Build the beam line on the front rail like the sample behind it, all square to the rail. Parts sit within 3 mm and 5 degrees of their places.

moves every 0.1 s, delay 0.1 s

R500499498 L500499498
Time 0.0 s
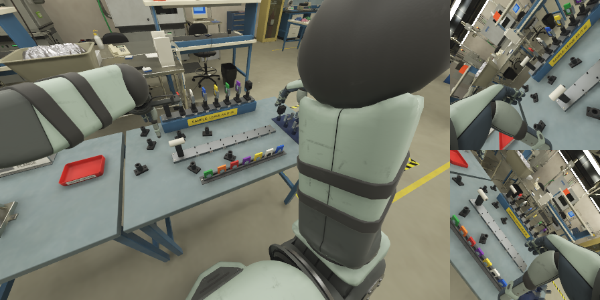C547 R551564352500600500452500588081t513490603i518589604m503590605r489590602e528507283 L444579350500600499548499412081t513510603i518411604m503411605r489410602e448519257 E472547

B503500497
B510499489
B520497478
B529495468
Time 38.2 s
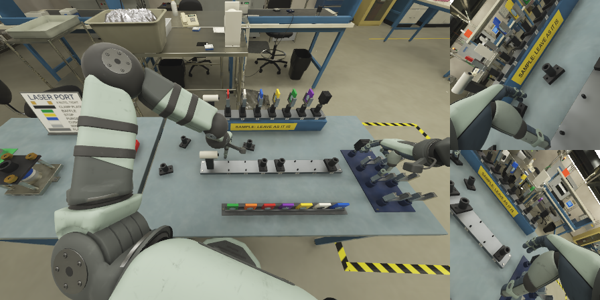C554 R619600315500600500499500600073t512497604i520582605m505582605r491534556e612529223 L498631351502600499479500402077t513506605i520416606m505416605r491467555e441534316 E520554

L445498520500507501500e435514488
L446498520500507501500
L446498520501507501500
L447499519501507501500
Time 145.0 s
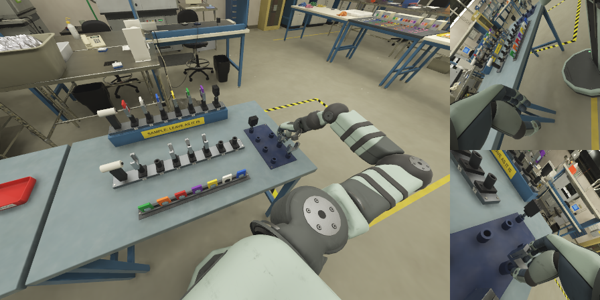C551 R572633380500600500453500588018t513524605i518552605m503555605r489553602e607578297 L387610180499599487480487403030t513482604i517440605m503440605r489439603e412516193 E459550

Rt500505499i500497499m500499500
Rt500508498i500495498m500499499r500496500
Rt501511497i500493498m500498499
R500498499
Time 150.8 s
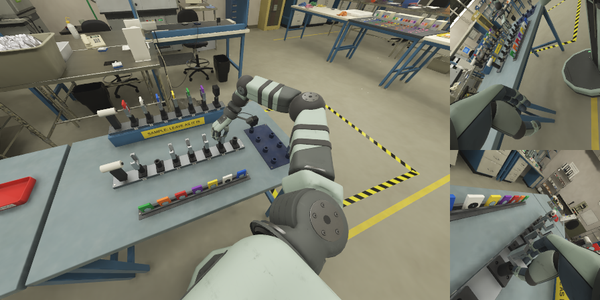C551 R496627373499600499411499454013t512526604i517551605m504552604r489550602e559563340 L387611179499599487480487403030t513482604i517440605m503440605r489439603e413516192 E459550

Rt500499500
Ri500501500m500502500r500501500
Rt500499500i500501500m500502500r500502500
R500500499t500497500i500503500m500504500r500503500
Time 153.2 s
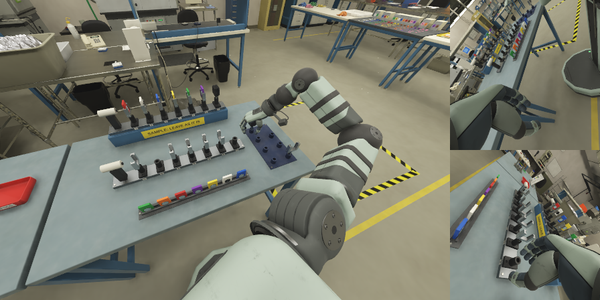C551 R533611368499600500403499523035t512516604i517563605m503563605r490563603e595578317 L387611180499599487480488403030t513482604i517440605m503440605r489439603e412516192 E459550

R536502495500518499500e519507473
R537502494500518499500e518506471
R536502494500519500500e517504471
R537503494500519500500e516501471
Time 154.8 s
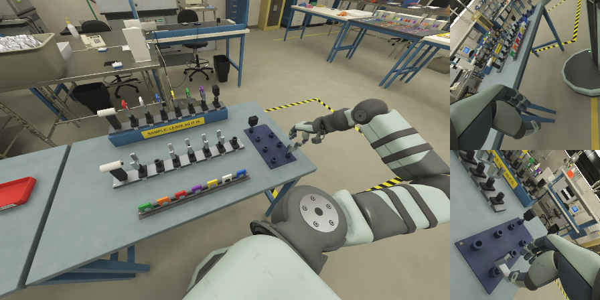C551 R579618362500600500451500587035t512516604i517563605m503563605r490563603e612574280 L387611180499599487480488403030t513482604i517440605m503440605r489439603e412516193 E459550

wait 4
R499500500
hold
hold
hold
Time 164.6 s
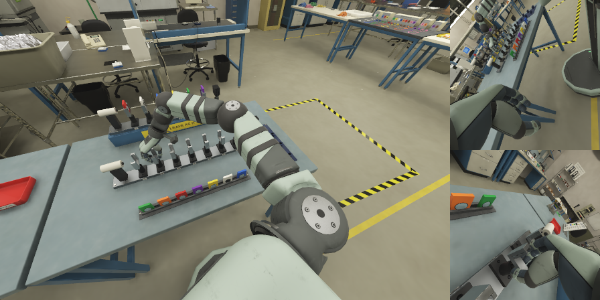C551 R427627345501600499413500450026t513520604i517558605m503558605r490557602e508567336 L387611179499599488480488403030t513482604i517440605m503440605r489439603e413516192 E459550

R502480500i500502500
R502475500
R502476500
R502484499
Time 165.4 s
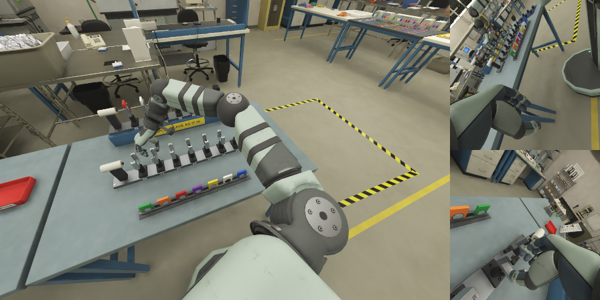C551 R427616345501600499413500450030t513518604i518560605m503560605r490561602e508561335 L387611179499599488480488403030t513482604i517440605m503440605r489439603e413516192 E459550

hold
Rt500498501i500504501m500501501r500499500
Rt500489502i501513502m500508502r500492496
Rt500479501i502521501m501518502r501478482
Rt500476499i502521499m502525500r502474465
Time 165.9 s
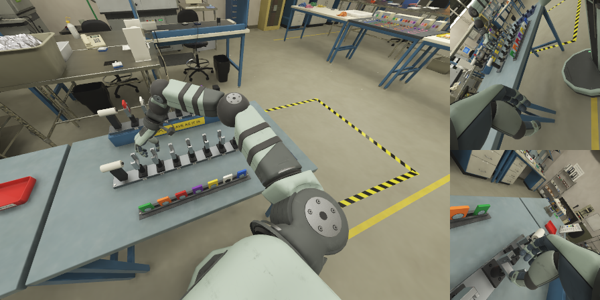C551 R427616345501600499413500450042t512512606i518568607m503565606r490556600e508561335 L387611179499599488480488403030t513482604i517440605m503440605r489439603e413516192 E459550

Rt500481497i502517497m502521498r502482462
Rr501494472
Rr500501488
Rm500502500r500501494
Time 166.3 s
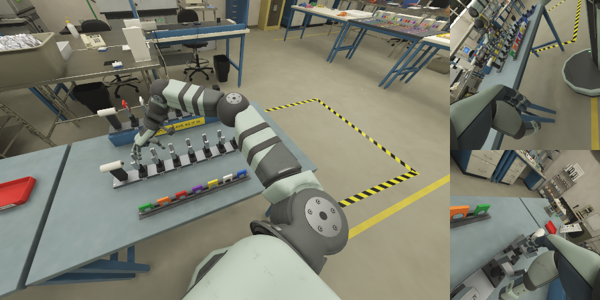C551 R427616345501600499413500450081t512491603i520589604m505588605r492533559e508561335 L387611179499599488480488403030t513482604i517440605m503440605r489439603e413516192 E459550

hold
hold
hold
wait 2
R509493504500505500500t500509501i500493501m500496500
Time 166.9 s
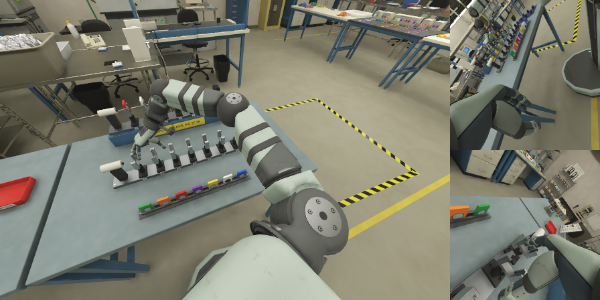C551 R427616345501600499413500450081t512490603i520589604m505590605r492534555e508561335 L387611179499599488480488403030t513482604i517440605m503440605r489439603e413516192 E459550

R518487509500509500500t500512501i500489501m500493500e521501509
R530487515500514500500t500514501i500487501m500490500
R540492520500517500500t500512500i500489500m500489500
R545495523500519500500t500507500i500495500m500489500
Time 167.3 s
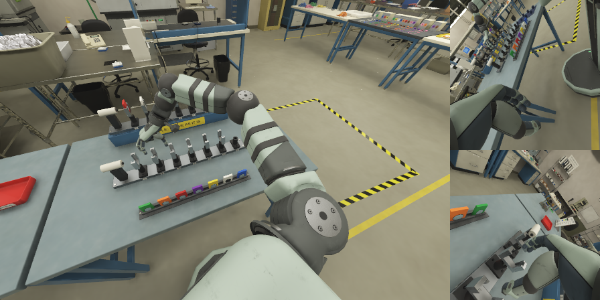C551 R436612350501600499406500465065t513502604i520577605m505581605r492534555e523561341 L388610180499599488480488403030t513482604i517440605m503440605r489439603e414516192 E459550

R546497523500519500500t500506500i500495500m500489500
R545499523500519500500i500496500m500495500
R544500523500519500500i500499500m501500500e541507501
R544500523500518500500t500507500i500497500m500499500r500500499e539510499
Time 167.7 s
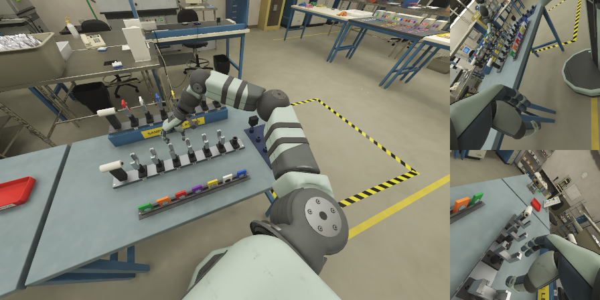C551 R455611360500600499400500492049t513509604i520571605m505571605r492534555e543564343 L387610179499599488480488403030t513482604i517440605m503440605r489439603e413516192 E459550

R544500523500518500500t500500501i500499500m500498500r500499500
R545501523500519500500t500499500
R544501523500519500500r500500501
R544500523500519499500
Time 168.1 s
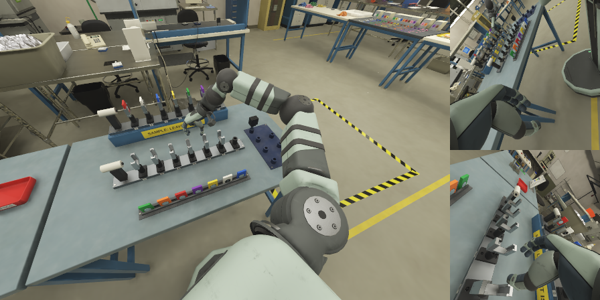C551 R474612371500600499402500520047t512510605i520569605m505569605r492533555e560567340 L387611179499599488480488403030t513482604i517440605m503440605r489439603e413516192 E459550

R544500523500519499500
R544500523501519500500
R544500523501518500500
R544500523500518500500
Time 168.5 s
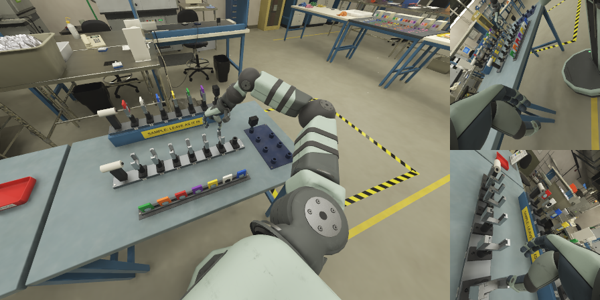C551 R492612381500600500412500547047t512510604i520569605m505569605r492534556e572567336 L387611180499599488480488403030t513482604i517440605m503440605r489439603e413516192 E459550

R544500523500519500500
R544501523500519499500
R543501522500519499500
R543500523501519500500
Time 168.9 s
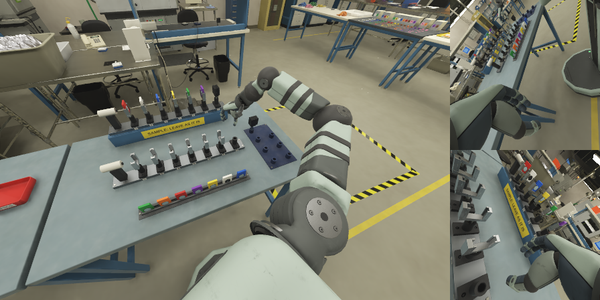C551 R511613391500600499428501569047t512510604i520569605m505569605r492534556e579568331 L387611180499599487480488403030t513482604i517440605m503440605r489439603e412516192 E459550

R544501523501519500500
R545502523501519499500
R542503522500518499500
R534505518500515500500
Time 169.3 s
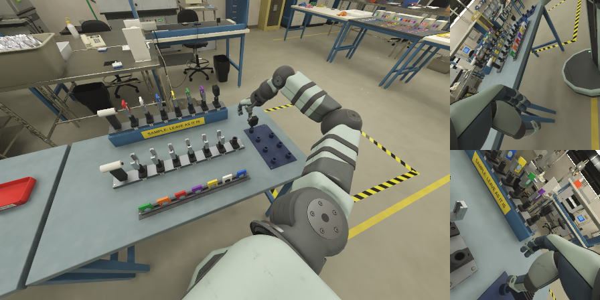C551 R530614402500600500450500587047t512510604i520569605m505569605r492534556e582569329 L387611180499599487480488403030t513482604i517440605m503440605r489439603e412516192 E459550

R525507513501512500500
R514505506501507500500
R505501501
hold
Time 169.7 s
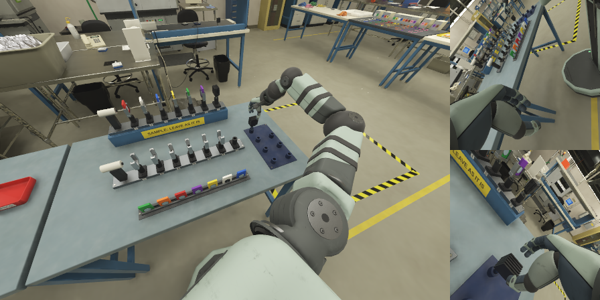C551 R539616406499600500464500593047t512510604i520569605m505569605r492534556e584570328 L387611180499599487480487403030t513482604i517440605m503440605r489439603e412516192 E459550

hold
hold
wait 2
R499499498
hold
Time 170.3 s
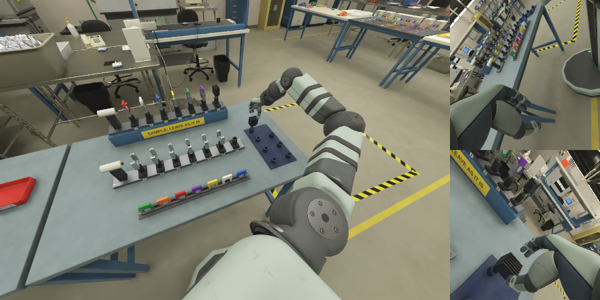C551 R539616406500600500464500593047t512510604i520569605m505569605r492534556e584570328 L387611180499599487480487403030t513482604i517440605m503440605r489439603e412516192 E459550

R499499499
hold
hold
R501506500
R501513502500501499500t500502500i500498500m500498500
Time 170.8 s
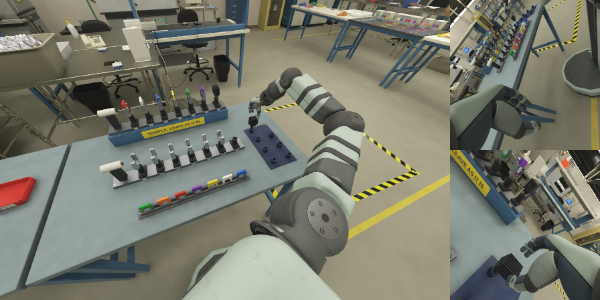C551 R538616407500600500464500593047t512510604i520569605m505569605r492534556e583570328 L387611180499599487480487403030t513482604i517440605m503440605r489439603e412516192 E459550

R501516502t500505500i500495500m500495500
R500515500t500505500m500495500
R500512498t500501500i500498500m500498500
R501509498t500505500i500498500m500498500r500500499
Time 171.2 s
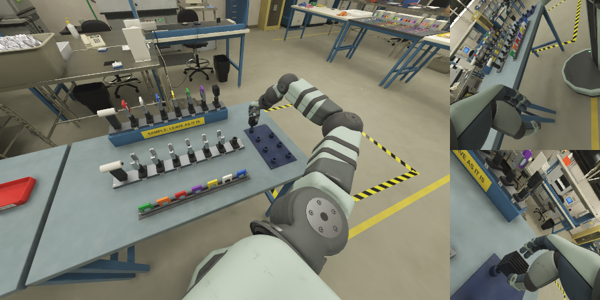C551 R539623407501600500464500593039t512514604i520565605m505565605r492534556e583571328 L387611180499599487480487403030t513482604i517440605m503440605r489439603e412516192 E459550

R501504499t500501500
R500502499t500504500i500495500m500495500
Rt500504500i500495500m500495500
Ri500495500m500495500
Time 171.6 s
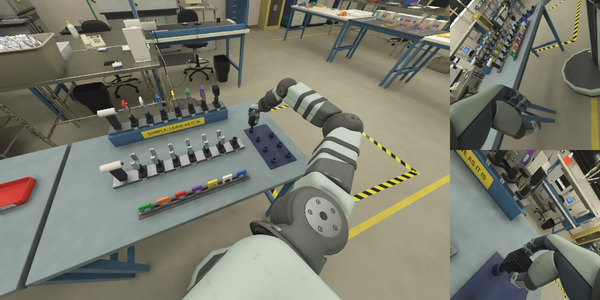C551 R539626407501600500464500593034t513516604i520562605m505562605r492534555e584572328 L387611180499599487480487403030t513482604i517440605m503440605r489439603e412516192 E459550

Rt500504500
Rt500503499m500498499
Rt501508498i499496499m500496498r500500498
Rt501511498i499494499m500494498
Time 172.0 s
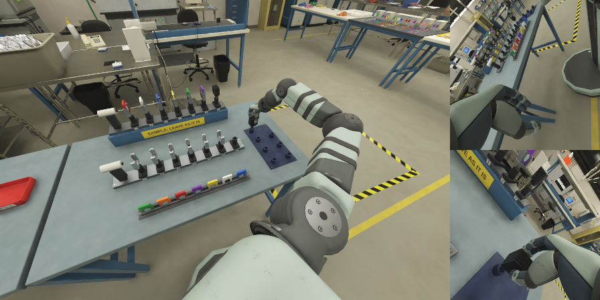C551 R539626407501600500464500593027t513520604i520559605m505558605r492534555e584572328 L387611180499599487480487403030t513482604i517440605m503440605r489439603e412516192 E459550

R500497499t501510498r500500498
R500490499m500494499r500500498
R500482499500499500500t500510498r500500498
R499477498500496500500r500500498
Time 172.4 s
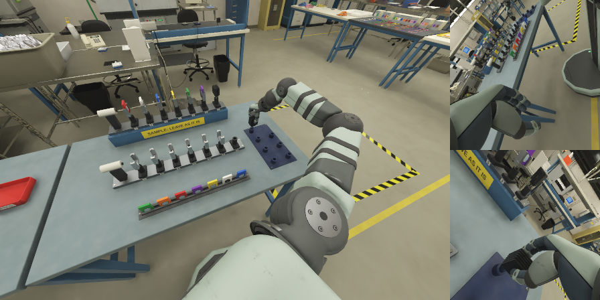C551 R539623407501600500464500593024t513521604i520558605m505557605r492534552e583571328 L387611180499599487480487403030t513482604i517440605m503440605r489439603e412516192 E459550

R498477496500493500500i500495499r500500498
R495481493500488500500
R492486490500484500500r500500498
R491490489500482500500
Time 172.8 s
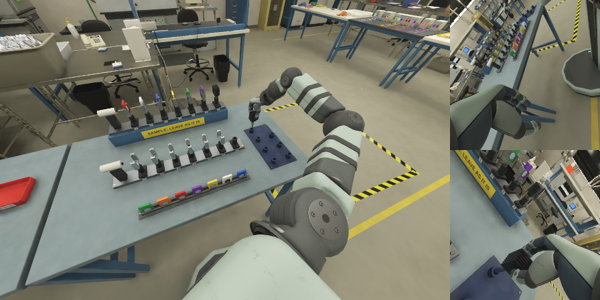C551 R537615405501600500452500588024t513521604i520557605m505557605r492534550e583569328 L387611180499599487480487403030t513482604i517440605m503440605r489439603e412516192 E459550

R491491488500481500500e498501503
R490492488500481501500r500501498
R490493487499482500500
R490491487500482500500
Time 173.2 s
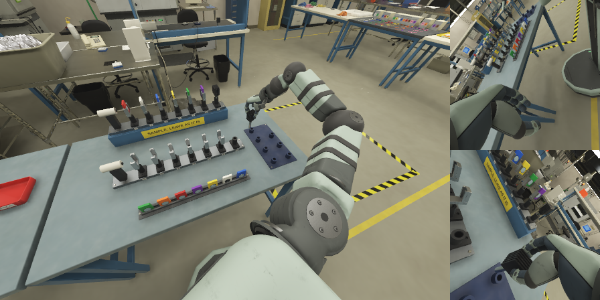C551 R533612401500600500430500571024t513521604i520557605m505557605r492535548e582569329 L387610180499599487480487403030t513482604i517440605m503440605r489439603e413516192 E459550

R489492487500482500500
R490493487500482500500r500501499
R490493488500481500500
R490493487499481501500
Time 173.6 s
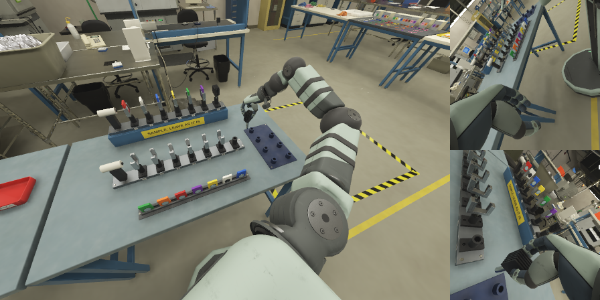C551 R528609396501600500413500550024t513521604i520557605m505557605r492536547e580568331 L387610180499599487480487403030t513482604i517440605m503440605r489439603e413516192 E459550

R490493487499482501500
R490494487500482500500
R490494487500482500500e487489506
R490493487500482500500e486487506
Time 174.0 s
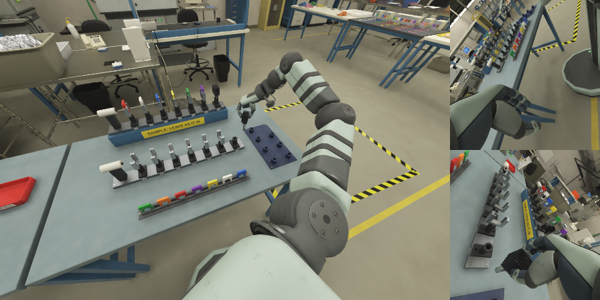C551 R524607391500600500403500524024t513521604i520557605m505557605r492536546e575565333 L387610180499599487480487403030t513482604i517440605m503440605r489439603e413516192 E459550

R490493487500481500500e485487506
R489495486500481500500e485485505
R489495486499482500500e484483504
R490495487499482500500e482484504
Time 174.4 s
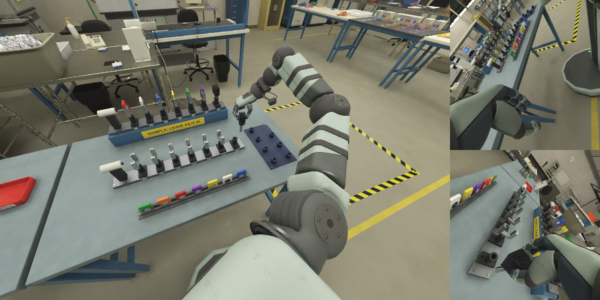C551 R519605385500600500400500496024t513521604i520557605m505557605r492536546e569558335 L387611180499599487480487403030t513482604i517440605m503440605r489439603e413516192 E459550

R490496487500482500500e483484503
R490499487500482500500e482486503
R492502489500484500500e483489503
R496504493500490500500e489494502
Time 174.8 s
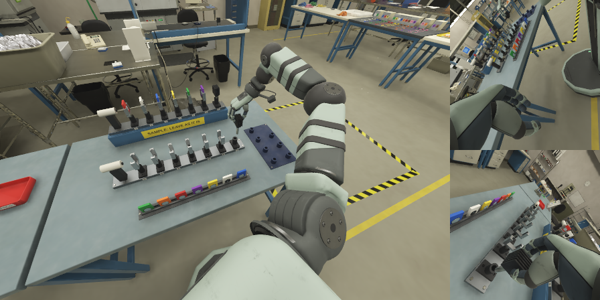C551 R515604380500600500405500470024t513521604i520557605m505557605r492536546e563552336 L387610180499599487480487403030t513482604i517440605m503440605r489439603e413516192 E459550

R499505496e497499501
R501505498e501501500
R501504499e501500500
R501502499500500500500e500499500
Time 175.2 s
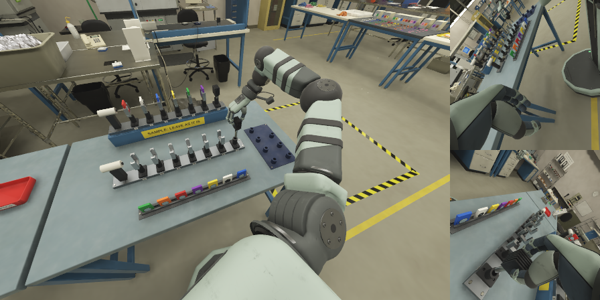C551 R514606379500600500407500464024t513521604i520557605m505557605r492536546e563552336 L387610179499599487480487403030t513482604i517440605m503440605r489439603e413516192 E459550

Re499499500
R500500499
hold
hold
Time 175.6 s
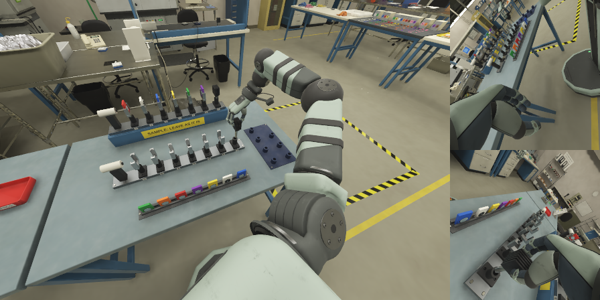C551 R514607380500600500407500464024t513521604i520557605m505557605r492536546e563552336 L387611180499599487480488403030t513482604i517440605m503440605r489439603e413516192 E459550

hold
R500505499501500501500e505499498
R499511500502499501500e509502497
R499512499502499501500
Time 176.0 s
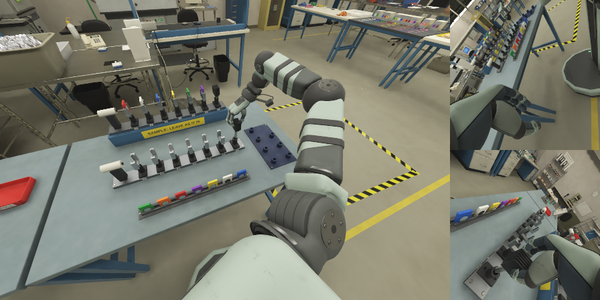C551 R514609380500600501407500464024t513521604i520557605m505557605r492536546e564552336 L387611180499599487480487403030t513482604i517440605m503440605r489439603e413516192 E459550

R500509499
R501505499t502510498
R501502499
hold
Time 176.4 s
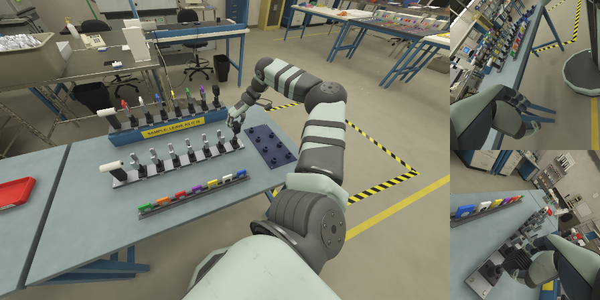C551 R514613380499600502407500463024t513521604i520557605m505557605r492536546e566554335 L387610180499599487480487403030t513482604i517440605m503440605r489439603e413516192 E459550

hold
hold
R500507499
R500515499
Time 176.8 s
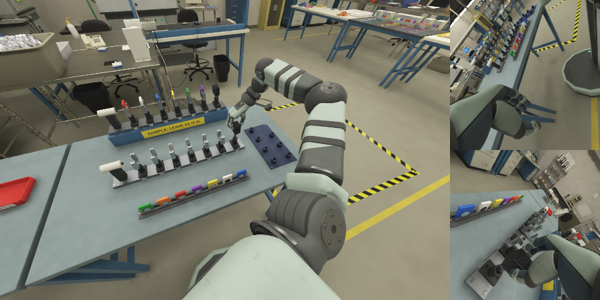C551 R514614380499600502407500463024t514521604i520557605m505557605r492536546e566554336 L387610180499599487480488403030t513482604i517440605m503440605r489439603e413516192 E459550

R501515499
R501511499t500508498i499496499m500496498
R500506499t500503500i500499500m500499500
R500503498t500499500i500501500m500501500
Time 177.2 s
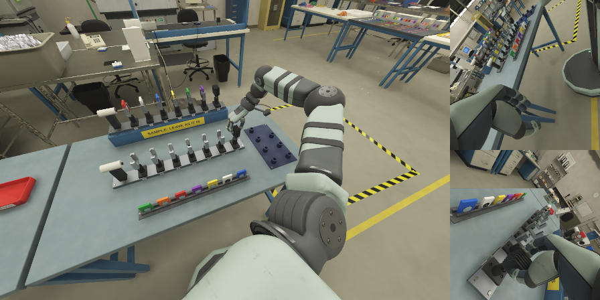C551 R514620380499600502407500463025t514520604i520558605m506557605r492536546e567557336 L387610180499599487480487403030t513482604i517440605m503440605r489439603e413516192 E459550

hold
Rt500499500i500501500m500501500
Ri500501500m500501500
Rt500497500i500503500m500503500
Rt500494500i500507500m500507500r500499503
Rt500494500i500507500m500507500r500499504
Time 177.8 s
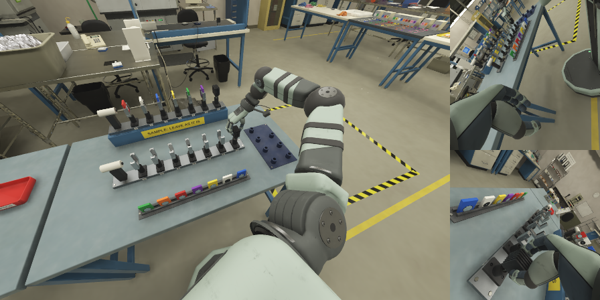C551 R514620380499600502407500463030t513518605i520560606m506560605r492536546e567557336 L387610180499599487480487403030t513482604i517440605m503440605r489439603e413516192 E459550

Rr500500505
Rt499498500r500499505
Rr500499504
Rr500499504
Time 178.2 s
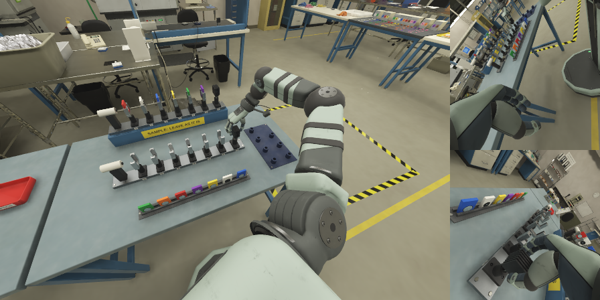C551 R514620380499600502407500463041t513513605i520566606m506566606r492535552e567557336 L387610180499599487480488403030t513482604i517440605m503440605r489439603e413516192 E459550

hold
hold
R500490499
R500480499500499500500t500502500i500498500m500498500
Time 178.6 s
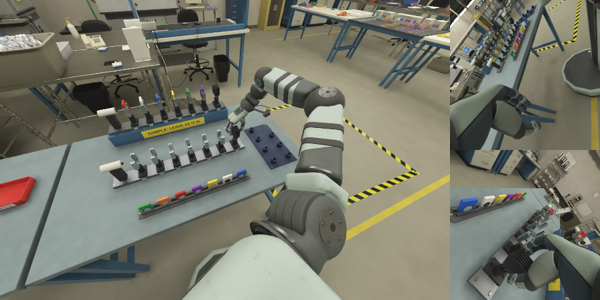C551 R514620380499600502407500463042t512512605i520566606m506566606r492534555e567556336 L387610180499599487480487403030t513482604i517440605m503440605r489439603e413516192 E459550

R497476495500496500500t500505500i500495500m500495500
R492476489500491500500t500505500i500495500m500494500
R485484480500486499500t500505500i500494500m500495500e488480498
R479492472500483499500t500502500i500498500m500499500e489482498
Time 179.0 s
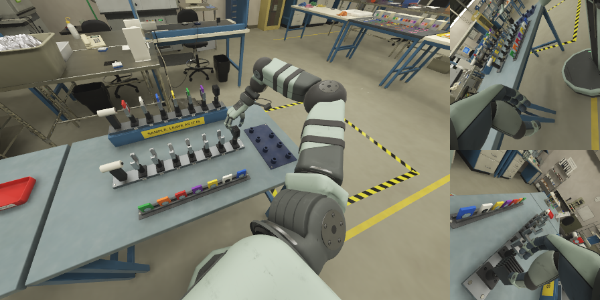C551 R511610377499600502411500455033t513516605i520562606m506561606r492534556e563550335 L387610180499599487480487403030t513482604i517440605m503440605r489439603e413516192 E459550

R478499469499481500500t500506499i499496499m500497499r500500499
R477502469499481500500t500502500i500499500m500499500r500499500
R477504469499482500500t500503499i500497499m500497499
R477505469500482501500t500499500i500501500m499500500
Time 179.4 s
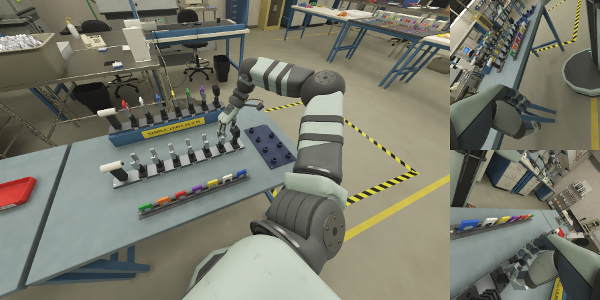C551 R501610364500600501427501432026t513520604i520559605m506559605r492534555e558546335 L387611180499599487480488403030t513482604i517440605m503440605r489439603e413516192 E459550

R478506470500481500500
R478507470499481500500m500501500r500501500
R477507470499481500500
R478508470500482500500
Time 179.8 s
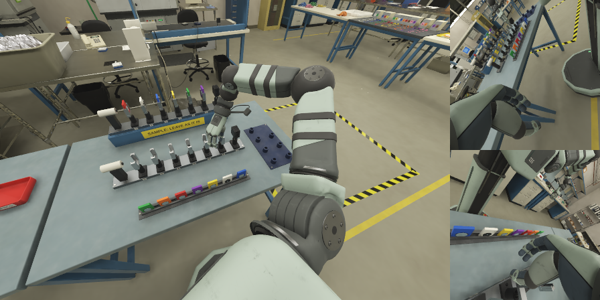C551 R491613352500600501448501414027t513520604i520559605m505559605r492534555e550544336 L387611180499599487480488403030t513482604i517440605m503440605r489439603e413516192 E459550

R478508470500482501500
R478508470499482501500e472501502
R478508470499481500500e468501501
R478508470500481500500
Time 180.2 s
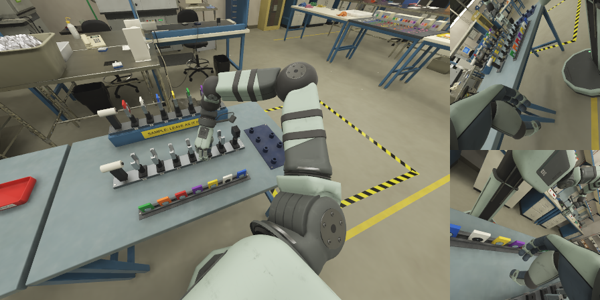C551 R481617339500600500474500404027t513520604i520559605m505559605r492534556e538543337 L387611180499599488480488403030t513482604i517440605m503440605r489439603e413516192 E459550

R478508470500482500500
R478509470500482500500e463491491
R479510471499482500500i500499500e461489487
R479509472499481500500e460490485
